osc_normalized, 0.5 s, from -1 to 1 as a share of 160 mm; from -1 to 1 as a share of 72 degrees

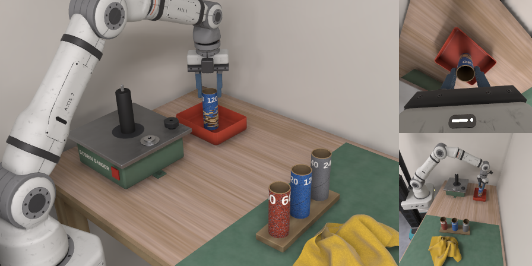R 677 -123 113, -1 0 -100, 40 -92 0, 43. Camera -553 -755 773, 76 42 -50, 45 -89 -6

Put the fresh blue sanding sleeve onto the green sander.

[0.000, 0.000, 0.000, 0.000, 0.000, 0.000, -0.12]
